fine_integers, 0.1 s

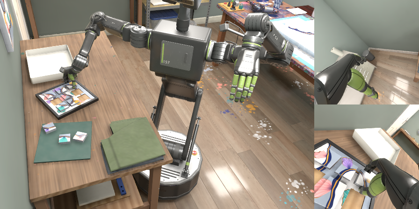R 165 -607 833, 7 -1 -100, -46 -89 -2, 49, tips 16 14 124, 24 78 125, 7 78 126, -10 41 59, -22 40 54. L 497 297 1295, 0 0 -100, -100 0 0, 96, tips 15 12 123, 21 -106 124, 4 -106 125, -13 -107 122, -28 -104 102. Base. Camera 1339 241 1871, -74 -19 -65, -30 95 6
16547,-60663,83257,-30434,7506,-1144,4859,1568,1443,12408,2391,7808,12550,666,7794,12556,-1024,4150,5863,-2173,4043,5359,49701,29730,129490,22212,-22200,-19,9600,1508,1200,12308,2109,-10565,12424,400,-10618,12530,-1253,-10691,12154,-2812,-10436,10222,0,0,0

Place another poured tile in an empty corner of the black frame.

16404,-60671,83147,-30534,7523,-739,3343,1607,2129,12334,2351,7548,12510,654,7459,12486,-1034,4158,5824,-2094,4016,5279,49718,29729,129482,22209,-22198,-24,9600,1508,1200,12308,2109,-10565,12424,399,-10618,12530,-1253,-10691,12154,-2812,-10436,10222,-25,1,-2
